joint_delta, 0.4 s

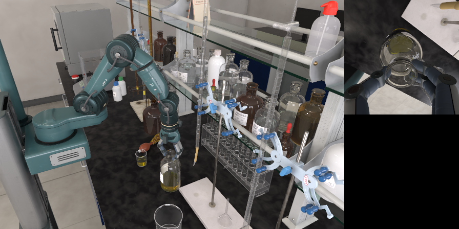R joints 4 31 28 121 1 30 16, 437 -175 278, 1 0 -100, 62 -79 0, 27, tips 0 -22 122, 10 20 123, -10 18 123. Torso joints 925. Camera 104 -886 917, 38 78 -50, 90 -44 -1

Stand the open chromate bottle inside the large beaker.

R590546477462491565508485t500532482i500471487m500472486
